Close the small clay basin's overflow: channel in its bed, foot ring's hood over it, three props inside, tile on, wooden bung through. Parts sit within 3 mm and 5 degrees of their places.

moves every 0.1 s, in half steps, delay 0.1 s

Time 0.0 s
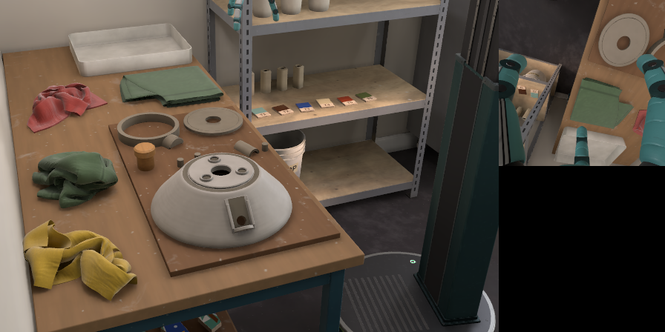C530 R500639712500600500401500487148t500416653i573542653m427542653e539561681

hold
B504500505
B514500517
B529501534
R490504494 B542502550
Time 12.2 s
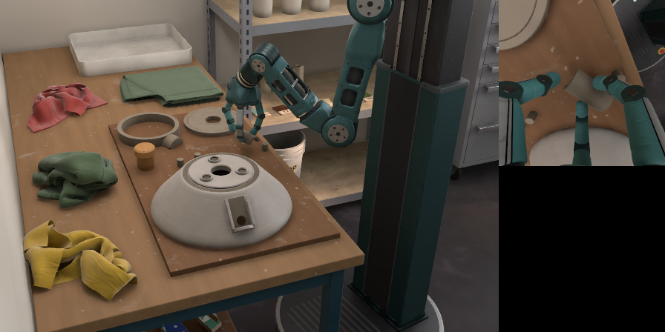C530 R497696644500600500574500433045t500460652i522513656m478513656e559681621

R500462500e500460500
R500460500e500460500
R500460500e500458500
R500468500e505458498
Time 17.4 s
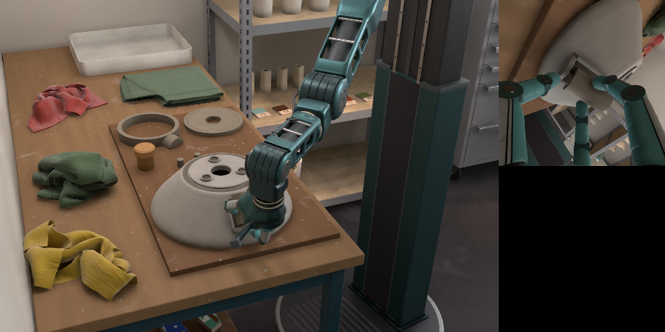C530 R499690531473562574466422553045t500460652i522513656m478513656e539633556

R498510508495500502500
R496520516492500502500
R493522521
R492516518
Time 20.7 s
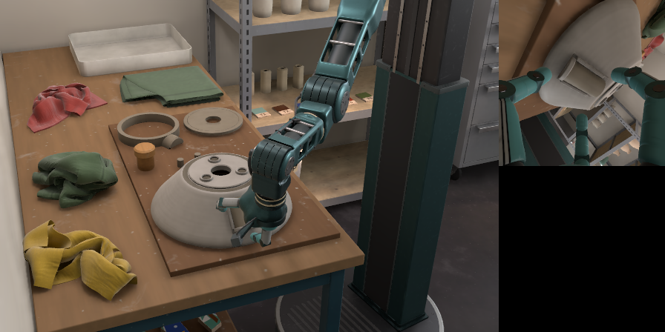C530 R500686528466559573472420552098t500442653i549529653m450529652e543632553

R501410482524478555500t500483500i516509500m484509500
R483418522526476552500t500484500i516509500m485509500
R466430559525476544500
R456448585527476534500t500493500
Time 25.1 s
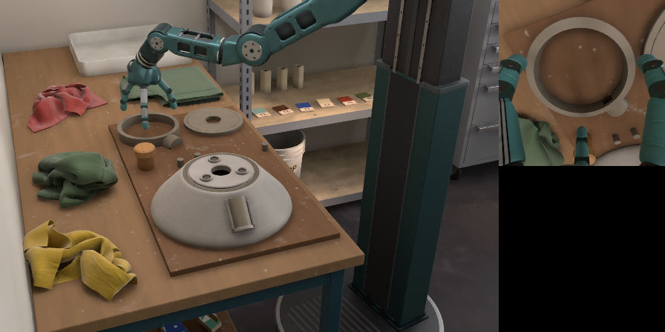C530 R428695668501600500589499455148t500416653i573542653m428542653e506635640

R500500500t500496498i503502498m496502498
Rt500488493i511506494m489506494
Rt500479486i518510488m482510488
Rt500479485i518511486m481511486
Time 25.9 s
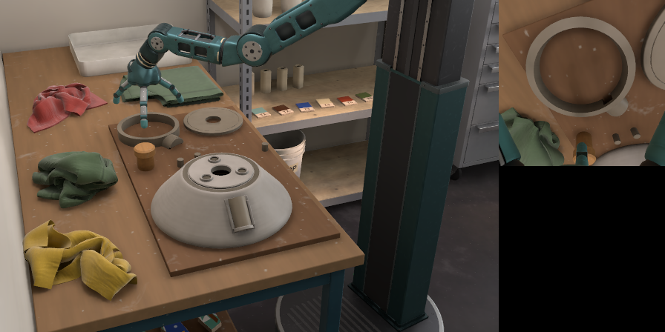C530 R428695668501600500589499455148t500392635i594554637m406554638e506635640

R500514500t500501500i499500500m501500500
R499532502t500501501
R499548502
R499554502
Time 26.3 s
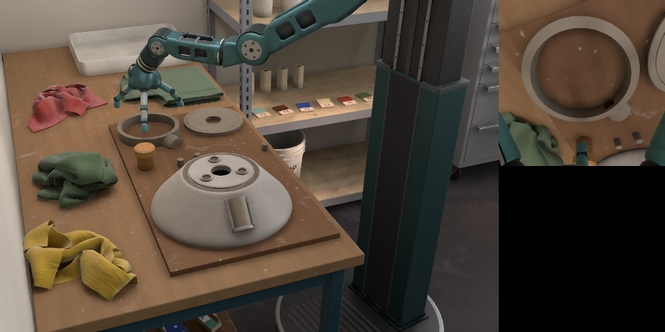C530 R428701669501600500589499455148t500393636i592553639m408553639e505634640

R500548500
R497532501501500503500
R500516500
hold
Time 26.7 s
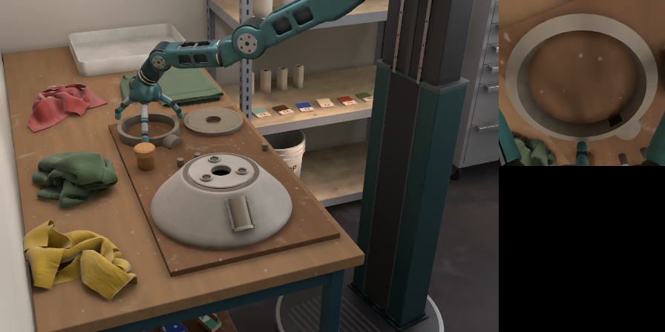C530 R427708669500600500589500455148t500393636i592553639m408553639e503631641

hold
hold
Rt500503502i497498501m503498501
Rt500508507i492495506m508495506
Rt500511509i489494508m511494508
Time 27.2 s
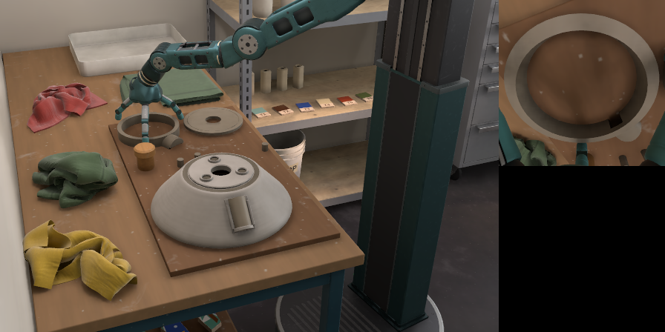C530 R428708669500600500589500455148t500396639i589551640m411551641e503631641

Rt500511508i490494508m510494508
R500500500t500511507i491495507m500500499
Rt500501500i495497503m506497503
Rt500507502i484491507m517490508
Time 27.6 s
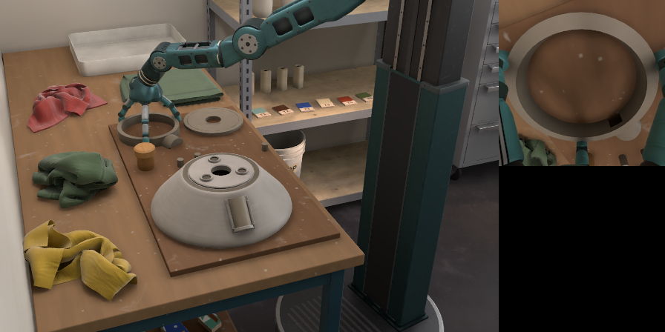C530 R428708669500600500589500455148t500404646i584548646m415549643e503631641

Rt500516505i472484509m530483511
Rt500520506i469482509m533481511
Rt500519507
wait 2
R500498500e497492501
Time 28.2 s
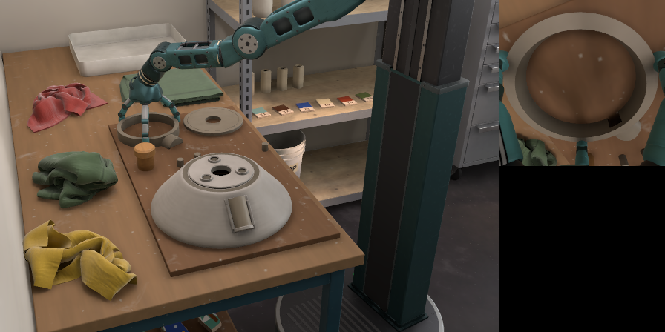C530 R428708669500600500589500455148t500405645i581547646m417548645e503631641

R500486500e497480501
R500468500e498466499
R497450501e500458500
R500436500e505464498
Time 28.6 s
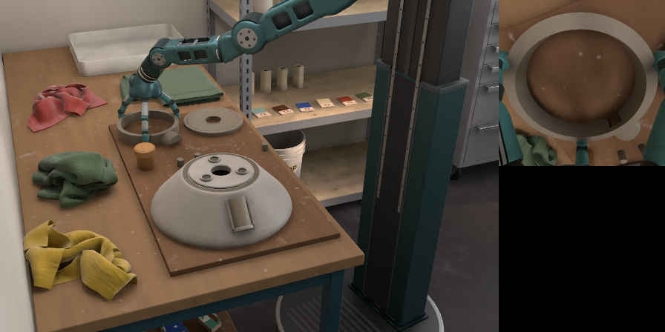C530 R427703669500600500589500455148t500405645i581547646m417548645e503625641

R501438498e505466498
R501448498e503460499
R500454500e499454502
R499452502e499454502
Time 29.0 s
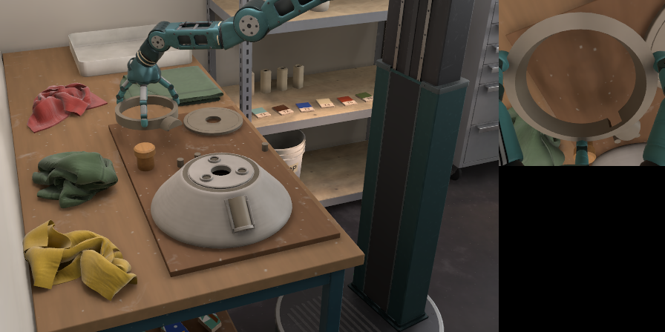C530 R428692669500600500589500455148t500405645i581547646m417548645e504617640

R500458500e496450502
R501472498e492450502
Ri472484510e492470502
hold
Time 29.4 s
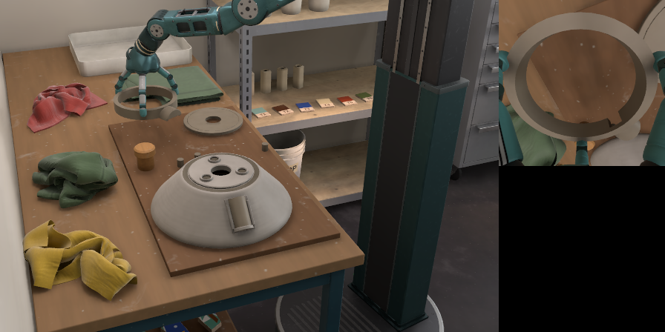C530 R428686669500600500589500455148t500405645i581547646m417548645e503607641

hold
hold
hold
R511486485498502499500
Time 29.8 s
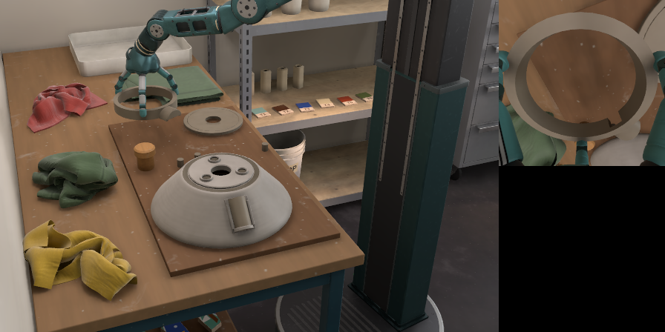C530 R427686669500600500589500455148t500405645i582547646m417548645e503608641

R522476466498504499500
R535472442500506500500
R543468425500508500500
R548468415500510500500
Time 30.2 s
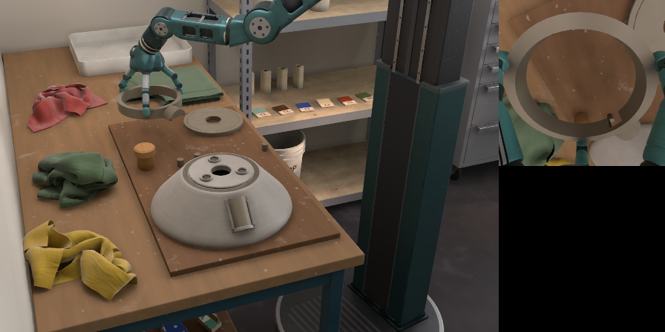C530 R434681658500600500587500451148t500405645i582547646m417548645e513623633

R551470410500512500500
R554476404500512500500
R553480403498514499500
R553484403499516497500
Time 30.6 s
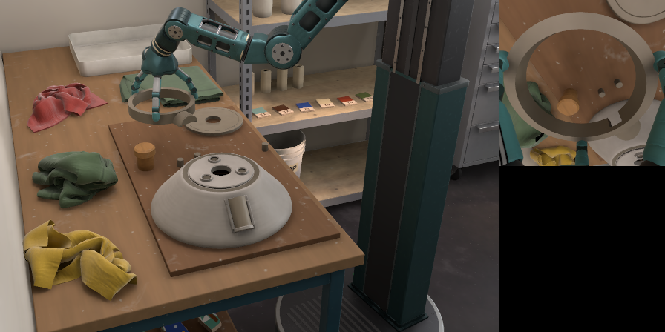C530 R445676638499600500582500443148t500405645i582547646m417548645e524633622

R553484403499516497500
R554488402500516500500t499519506i472484509m531480510
R554490402500516500500t499519506m531480510
R555492403499516497500t499519506m531480510
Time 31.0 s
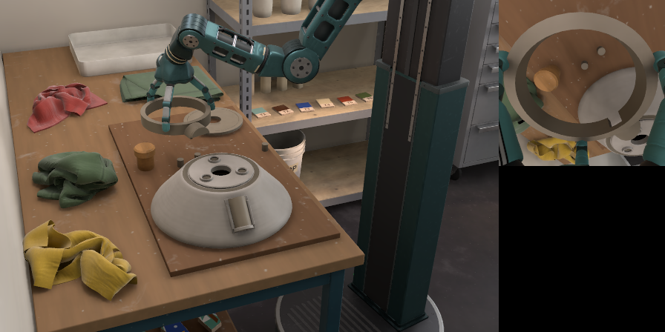C530 R457674618499600500575501433148t500405645i582547646m417548645e533637613

R555494403499516497500t499519507m531480511
R553498403498516499500t499519507m531480511
R553500403498514499500t499519507m531480511
R554500402498514499500t499519507m531480511
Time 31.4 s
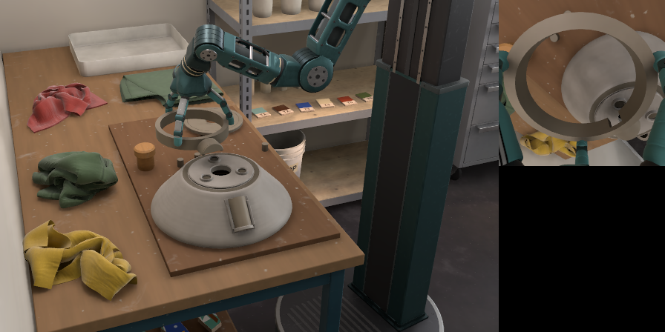C530 R468674597499600500566500425148t500405645i582547646m417548645e538639606

R555502403500512500500i472485509m531480510
R554508404501512498500m531480510
R551514410499510497500t499519506i472485509m531480510
R539516428498506499500t499519506i472485509m531480510
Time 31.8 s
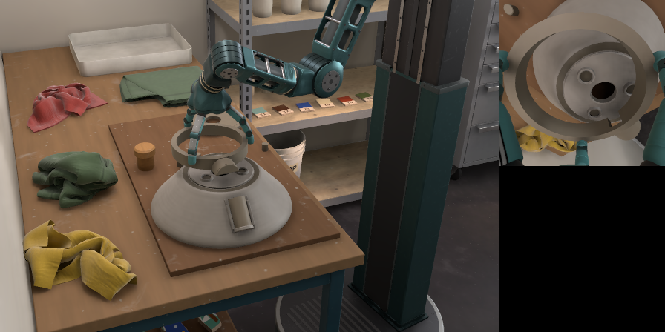C530 R480676577500600500559501419148t500405645i582547646m417548645e542639598

R527518453498504499500t499519506i472485509m531480510
R514512476t499519507m531480511
Rt499519507m531480511
R500498500t499519507m531480511
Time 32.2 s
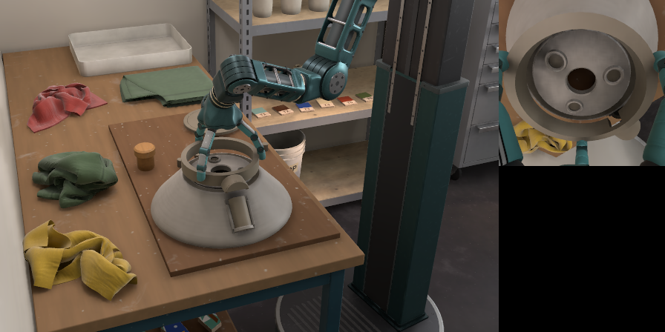C530 R484679570500600500557500418148t500405645i582547646m417548645e543639596

Rt499519506i472485509m531480510
Rt499519506i472485509m531480510
Rt499519506i472485509m531480510
Rt499519507i472485509m531480511
R501504503t499519507i472485509m531480510
R502514504497500501500t499519507i472485509m531480510
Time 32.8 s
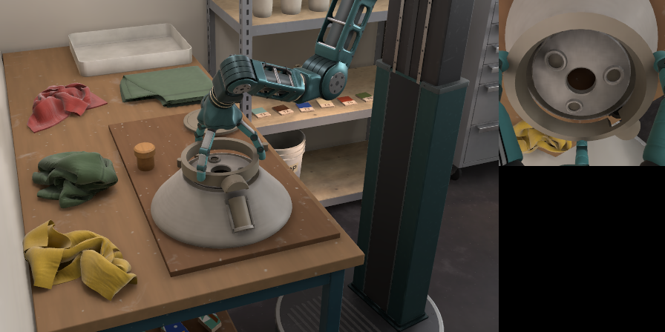C530 R484679570500600500557500418148t500405645i582547646m417548645e543639596

R502518504t499520507i472485509m531480511
R503516502t499520507i472485509m531480511
R502508501t499520507i472485509m531480511
R500502500t499520507i472485509m531480511
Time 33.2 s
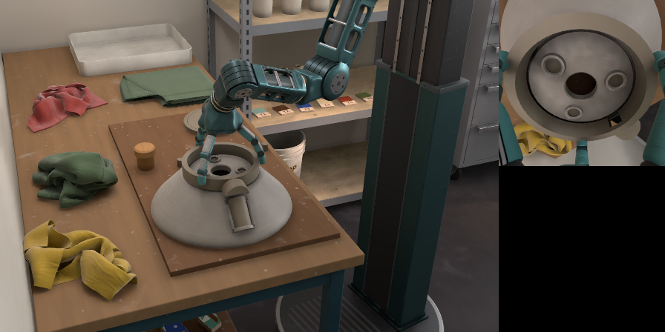C530 R484683571500600499557499418148t500405645i582547646m417548645e545640597

Rt499520507i473485509m531480510
Rt499520507i473485509m531480510
R502500501t499518506i475487509m528482510
Rt500508503i489494505m512492506
Rt500499500i501500500m499500500
Rt500499499i501500499m499501499
Rt500499499i501501499m499501499
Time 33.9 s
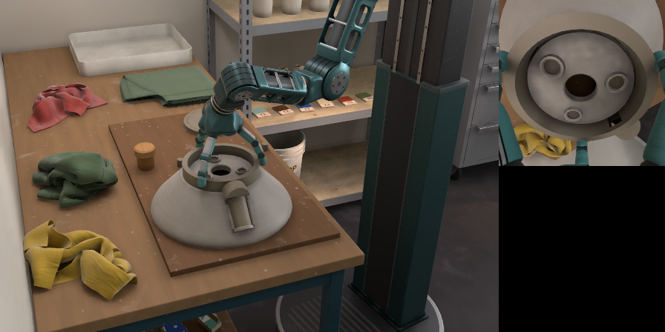C530 R484683571500600499558499418148t500403644i584548645m415549644e545640597

Rt500498498i501501498m499501498
Rt500496497i503502497m497502497
Rt500490492i510506494m491505494
R500500500t500491494i509505495m492504496
Rm495503497
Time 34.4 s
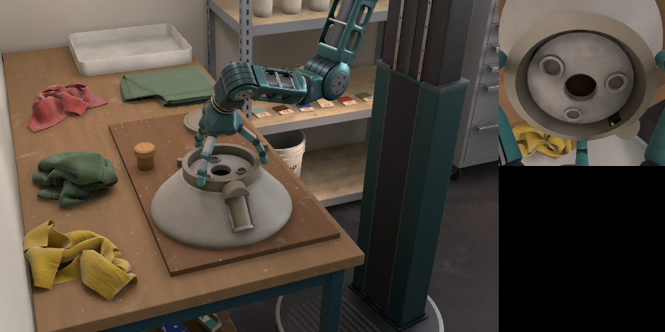C530 R484683571500600499557499418148t500396638i590552640m409552640e545640597

hold
hold
R499480506t500506505i497498502m503498502
R495460518500498500500t500512509i492495505m508495505
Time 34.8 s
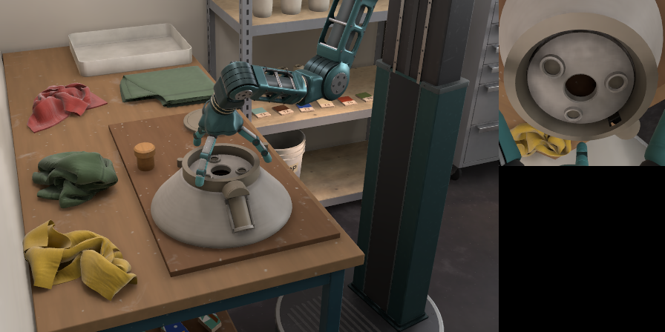C530 R484682571500600499558499418148t500394637i593554639m407554638e545640597

R483450546500496500500t500513510i490494507m511494508
R474454577t500511508i491495507m510494508
R470466598502496501500t500509506i491495507m510494507
R468480604502494501500t500509505i489494508m511494508
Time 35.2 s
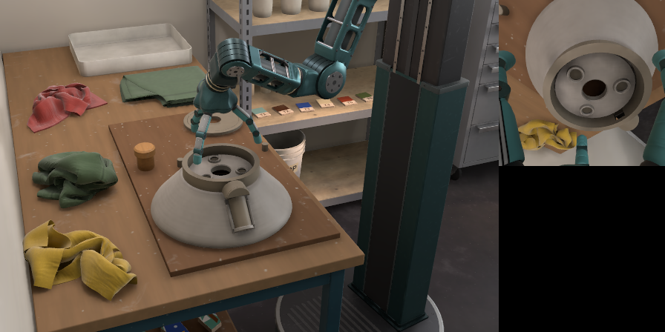C530 R479672585500600499560499420148t500408648i582547647m419547647e543640602

R468494604501494498500t500508504i488493506m511494506
R468506604501494498500t500507503i488493504m510494504
R469518602502494501500t500506501i489494501m511494501
R470532598502494501500t500506500i490494500m510494500
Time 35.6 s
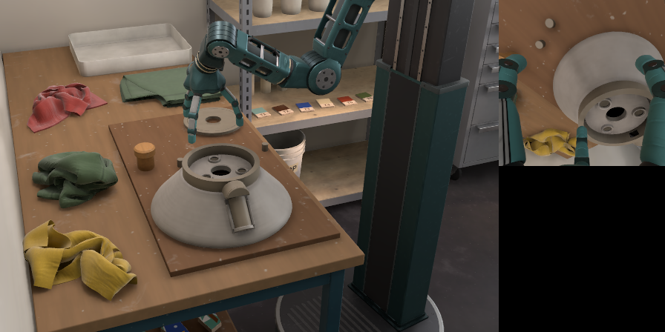C530 R472673608500600499563499423142t500418653i568539653m432539653e542641610

R471550592502494501500t500505500i490494500m510495500
R475566580502494501500t500506500i490494500m510494500
R482582561501496503500t500510500i490494500m510494500
R488590541501496503500t500510500i490494500m510494500
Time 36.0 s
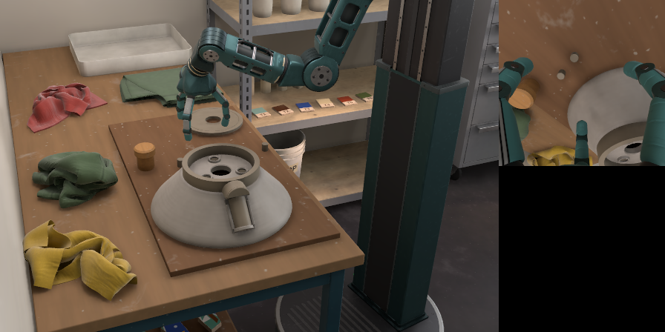C530 R467686625501600499567499425118t500427653i555532653m444532653e543642616

R495576520t500509500i490494500m510494500
R499552506502498501500t500508500i490494500m510494500
R500528500t500509500i490494500m510494500
Rt500509500i490494500m510494500
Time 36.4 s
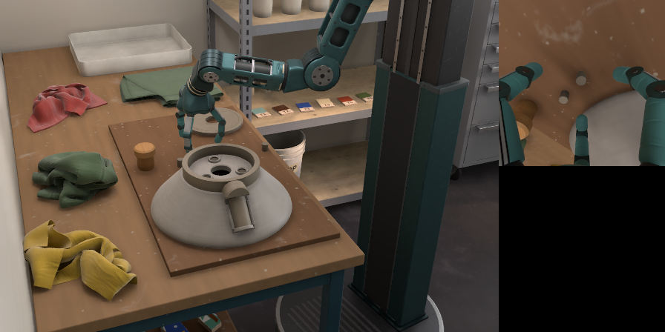C530 R466698628500600500568500426095t500437653i545526652m455526653e544642617

Rt500510500i490494500m510494500
Rt500510500i490494500m510494500
Rt500509500i489494500m511494500
Rt500511500i489494500m511494500
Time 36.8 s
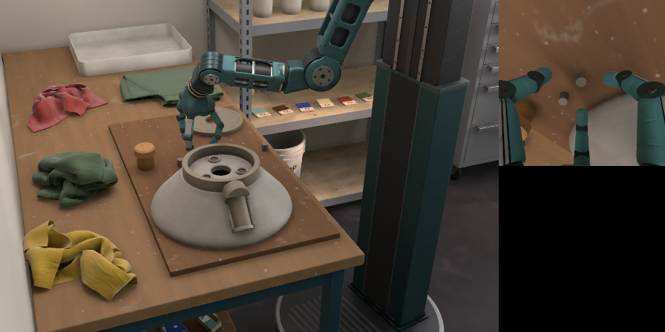C530 R466699628500600500568500426065t500451653i532518653m468519653e544642617

Rt500512500i489494500m511494500
Rt500512500i495497500m505497500
Rt500513500i495497500m505497500
Rt500513500m503498500
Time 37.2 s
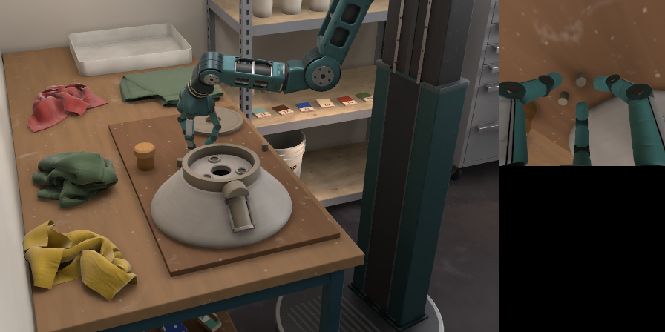C530 R466699628500600500568500426042t500465653i523513653m477513653e544642617

Rt500504499i498499499m502499499
Rt500506497i491495496m510494496
Rt500503500i499500500m501499500
Rt500504499i496498498m504498498
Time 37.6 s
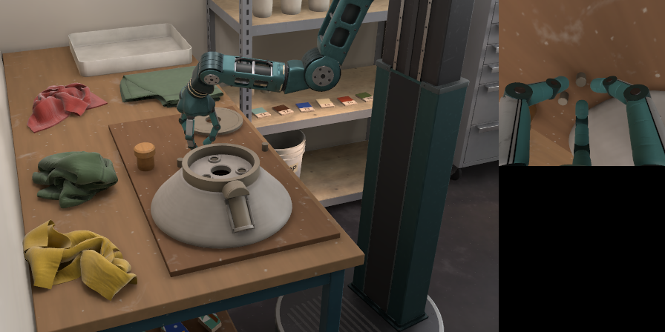C530 R466699628500600500568500426026t500474651i517510651m484510651e544642617

Rt500510496i488493494m511493494
Rt500500501i503502501m497502501
Rt500500501i501500501m499500501
Rt500505499i496498498m504497498
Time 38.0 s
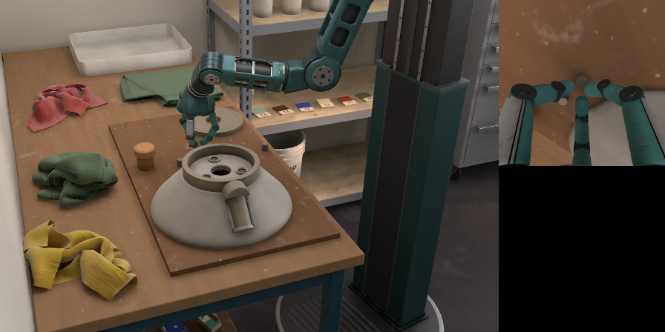C530 R466698628500600500568500426022t500477651i515509650m484509650e544642617

Rt500499501i505503502m495503502
R500502500
R499514502t500496502
R499530502
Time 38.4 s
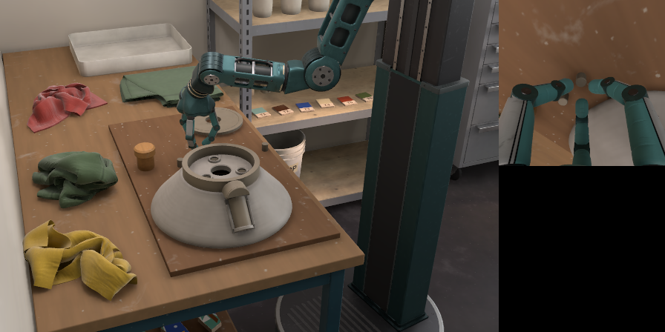C530 R466700628500600500568500426028t500477652i519511652m481511652e544642617

R499538502
R499534502
R500520500
hold
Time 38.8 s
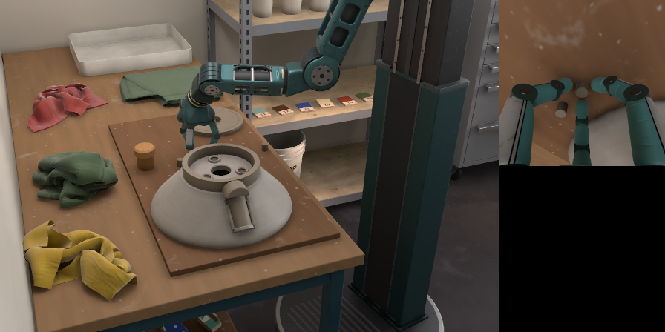C530 R466706628500600500568500426030t500477652i520512652m480512652e544642617

hold
hold
Rt500504500i496498500m504498500
Ri492495500
Rt500504500i496498500m504498500
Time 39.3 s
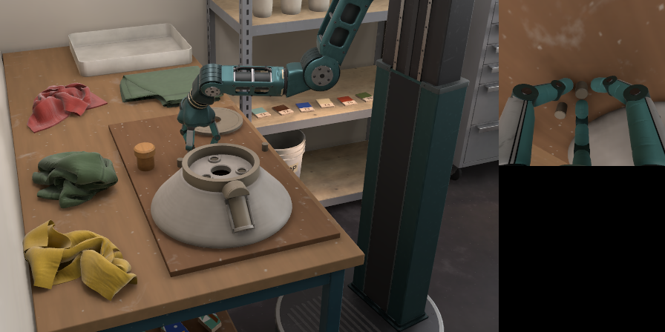C530 R466706628500600500568500426026t500479652i519511652m481511652e544642617

Rt500504500i496498500m504498500
Rt500504500i497498500m504498500
Rt500504500m504498500
Rt500502499i496498498m504498498
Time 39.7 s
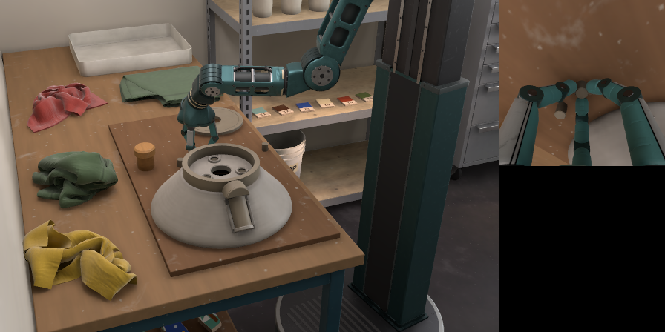C530 R466706628500600500568500426016t500484652i514508653m485508653e544642617

Rt500505498i493496496m507496496
R500490500t500505497i492495495m508495495
R500470500i493496496m507496496
R500446496500498500500
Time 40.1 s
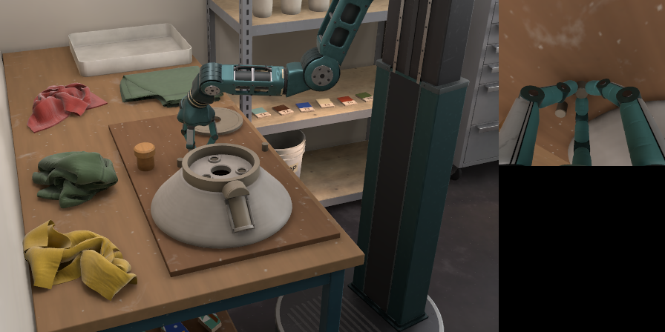C530 R466705628500600500568500426014t500484652i512507652m487508652e544642617

R502420485500490500500
R505408466500484500500
R508410445500480500500
R511422428498476499500
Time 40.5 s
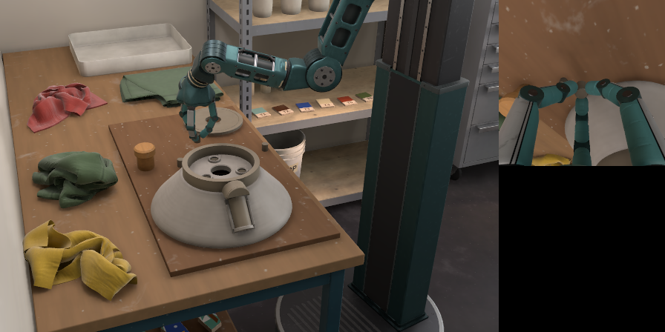C530 R467686621499600500575501434014t500484652i512507652m487508652e545643616

R512432415499474497500
R513444408501472498500
R511452403500470500500
R513462400498470499500
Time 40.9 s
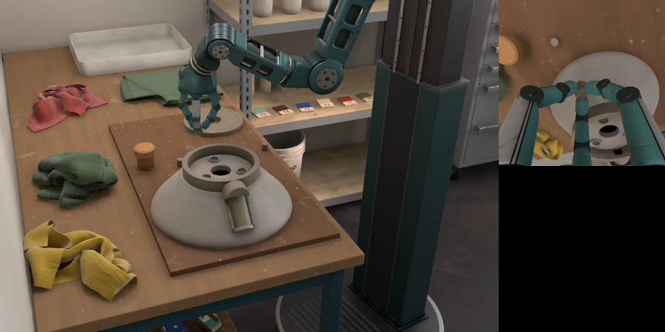C530 R470673602499600500587501450014t500484652i512507652m487508652e544642610

R514468395498470499500
R515476393498472499500
R515484393498474499500
R515498396500476500500
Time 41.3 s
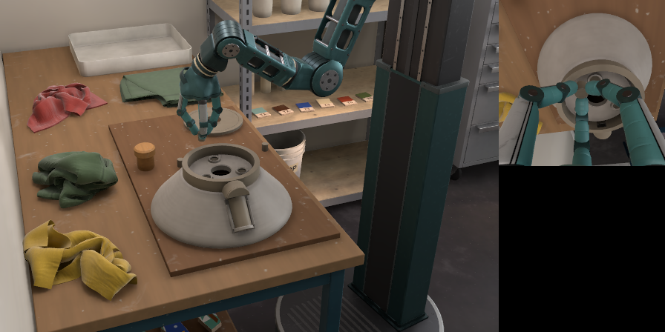C530 R473668580500600500595500469014t500484652i512507652m487508652e542640602

R514512398500478500500
R512524415498482499500
R507530447498490499500
R504528477497496501500
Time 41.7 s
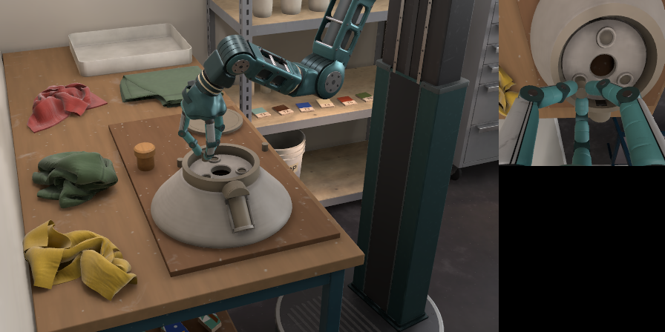C530 R476671563500600500598500482013t500484652i512507652m487508652e542638597

R501516494
hold
hold
R500514500
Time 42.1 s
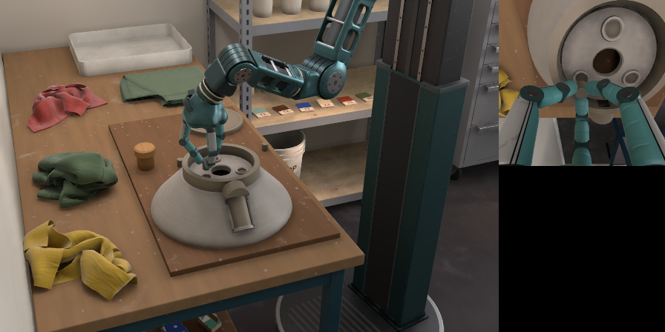C530 R476674561500600499598500482013t500484652i512507652m487508652e543639596

R498526499501500503500
R500532500
R500526500
R502516501
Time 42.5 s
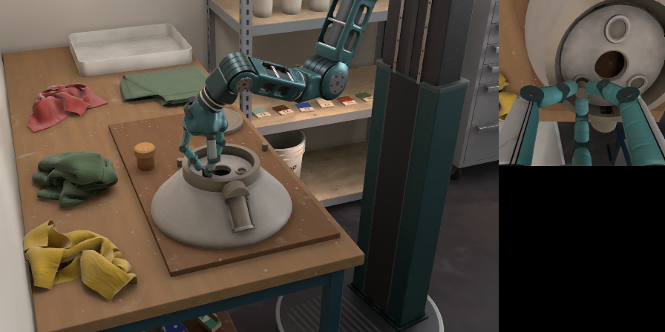C530 R476679561499600500598501482013t500484652i512507652m487508652e544639597

R500506500
hold
Rt500505498i494496497m506495497
Rt500504499i496497498m504496498
Rt500501499i498499499m502499499
Rt500499500i501500500m499500500
Rt500499500i501501500m499501500
Rt500498500i502501500m498501500
Rt500497500i502501500m498501500
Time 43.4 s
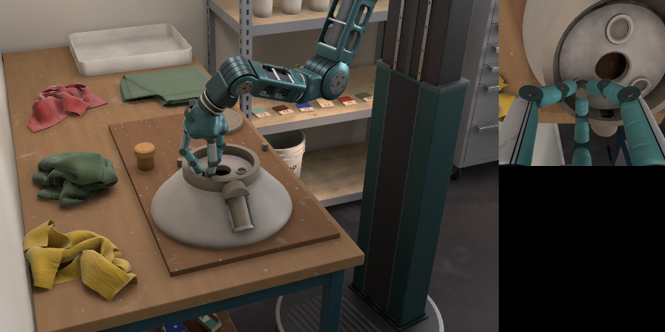C530 R476680561499600500598501482017t500483652i514508652m485509652e544640597

Rt500495500i505503500m496502500
Ri505503500m496502500
Rt500497500
hold
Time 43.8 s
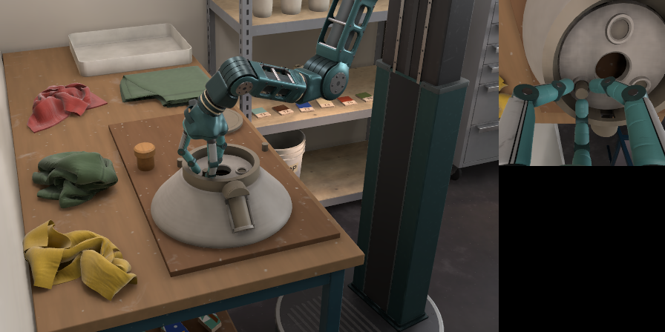C530 R476681561499600500598501482027t500478652i519511652m481511652e544640597

Rt500499501
R500496500m499501501
R499490502
R498476503i501500501
R497460510500502500500
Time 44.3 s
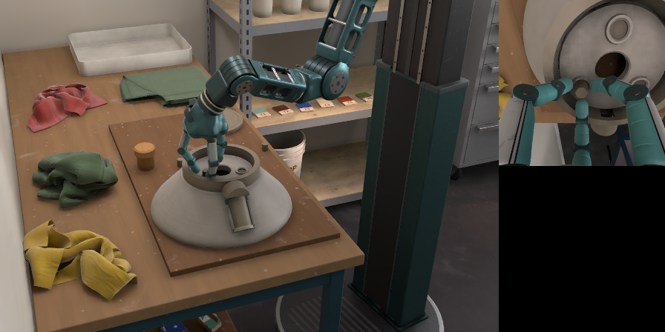C530 R476679561499600500598501482029t500477653i519511652m480512653e544640597

R488452537500506500500
R478454568500508500500
R468472588499510497500
R465492598501512498500
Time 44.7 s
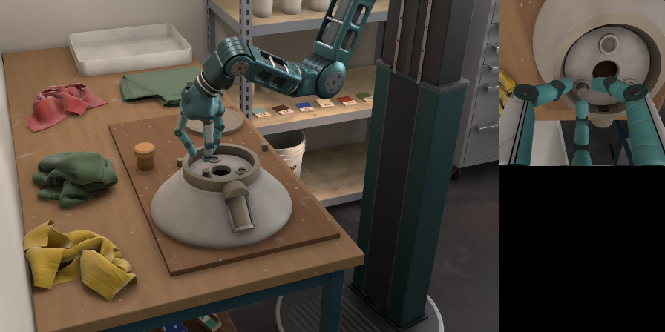C530 R472670571498600499598501478030t500477653i520512653m480512653e541639600

R465510602500514500500
R466520600500516500500
R468526597501516498500
R467532594503514499500
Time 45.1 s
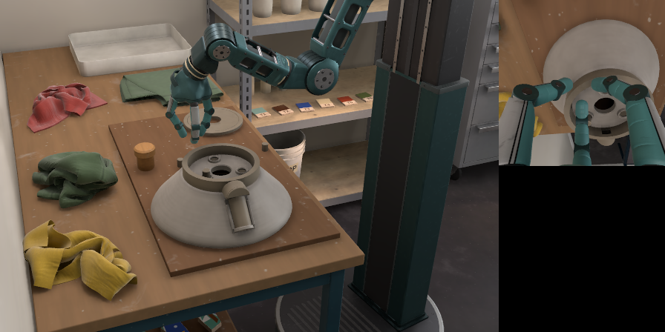C530 R465672592500600499595500468030t500477653i520512653m480512653e539640608

R467540594502514501500
R467546590500514500500
R471554583500512500500
R476558571502510501500
